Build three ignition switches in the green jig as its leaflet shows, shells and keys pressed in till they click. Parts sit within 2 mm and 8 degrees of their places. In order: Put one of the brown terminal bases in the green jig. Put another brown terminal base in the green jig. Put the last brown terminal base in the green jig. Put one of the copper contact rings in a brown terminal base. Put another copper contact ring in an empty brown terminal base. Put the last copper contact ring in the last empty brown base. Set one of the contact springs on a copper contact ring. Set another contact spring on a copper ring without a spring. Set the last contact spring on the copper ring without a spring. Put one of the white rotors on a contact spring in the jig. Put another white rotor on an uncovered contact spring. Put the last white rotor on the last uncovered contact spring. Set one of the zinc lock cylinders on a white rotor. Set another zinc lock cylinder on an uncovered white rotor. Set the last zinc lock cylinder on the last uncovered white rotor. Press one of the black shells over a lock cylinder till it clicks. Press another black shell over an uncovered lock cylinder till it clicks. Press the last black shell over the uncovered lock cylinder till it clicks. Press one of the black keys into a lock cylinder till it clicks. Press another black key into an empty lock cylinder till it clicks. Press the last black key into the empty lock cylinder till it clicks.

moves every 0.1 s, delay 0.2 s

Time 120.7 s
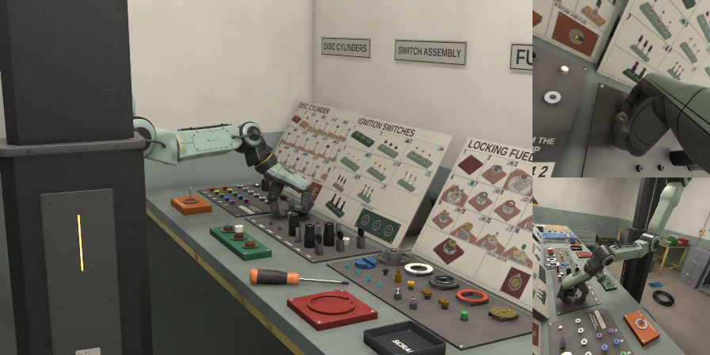C513 R516631703500600500600500507007t522537630i524573631m508552589r487548580e420564641

Rm500500496r500500496
R500497500m500500496
R500494500t501503500i501496499m500500496r500500497
R498489499500499500500m500500496r500501497
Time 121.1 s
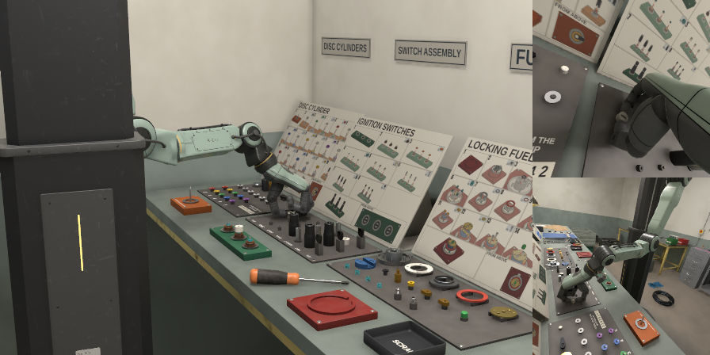C513 R516631703500600500600500507006t522537628i524573630m508552585r487549575e420564641

R496482496m500500497r500501497
R490478490500497500500
R480478482500495500500m500501498r500501498
R472482474500493500500
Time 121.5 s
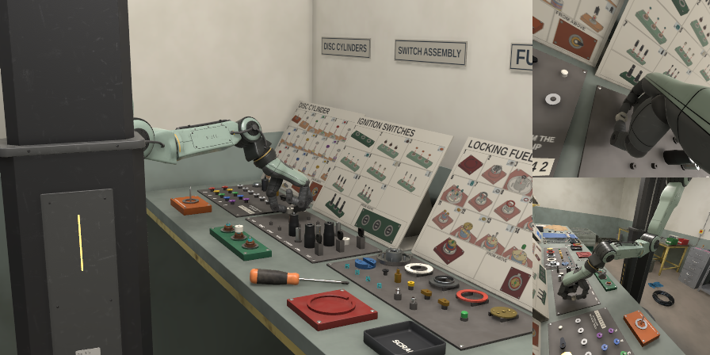C513 R515626702500600500600500508006t523537629i524572631m508552580r487549571e419565640

R469488471500492500500
R468494470500492501500
R468498470500491501500
R468500470499491501500
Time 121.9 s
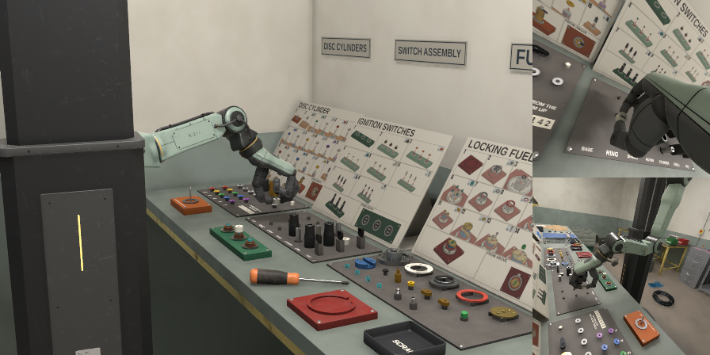C513 R504618692501600500598499518006t523537629i524572631m508553578r487550569e407569629

R468501469499492501500
R468501470500492500500
R467501470500492500500
R470503472500492501500
